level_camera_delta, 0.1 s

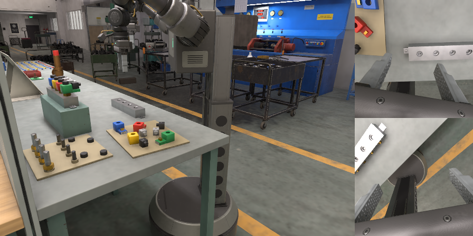R -254 90 1479, 0 100 0, -13 0 99, 110. L -242 162 1127, 0 100 0, -41 0 91, 70. Base. Camera 1253, 0 33 94, 100 0 0

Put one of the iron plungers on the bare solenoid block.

R500500500500500500500 L509512443500476500460 B500500500
